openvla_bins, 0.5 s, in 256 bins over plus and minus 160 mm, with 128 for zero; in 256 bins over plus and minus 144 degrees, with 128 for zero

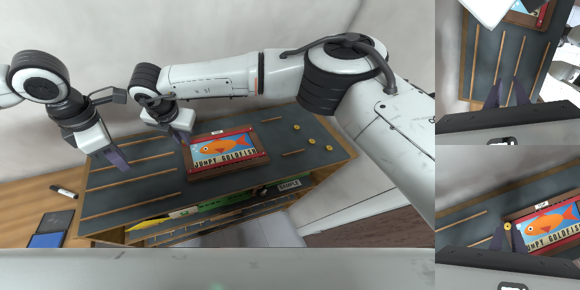R -113 -16 546, 6 37 93, 97 19 -14, 19. L -267 47 459, 0 58 81, 61 65 -46, 30. Base. Head 0 54. Camera 487, 0 -58 -81

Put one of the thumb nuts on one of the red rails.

128 128 128 128 128 128 67 128 128 128 128 128 128 59 128 128 128 128 128
